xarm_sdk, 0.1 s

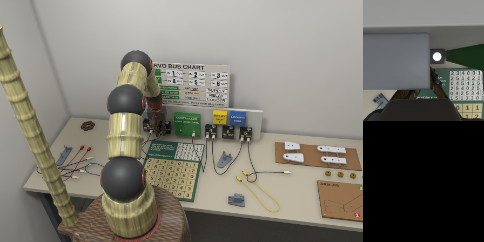R 744 170 66, 16 2 -99, 12 -99 0, 21. Base. Camera -543 -373 1264, 74 24 -63, 27 -96 -5
arm.set_servo_cartesian([744.3, 170.2, 66.2, -179.9, -9.2, 6.7])
arm.set_gripper_position(135)
base.move(0.0, 0.0, 0.0)

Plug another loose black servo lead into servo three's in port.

arm.set_servo_cartesian([737.3, 170.3, 82.9, -179.9, -9.3, 6.7])
base.move(-0.1, 0.0, 0.0)
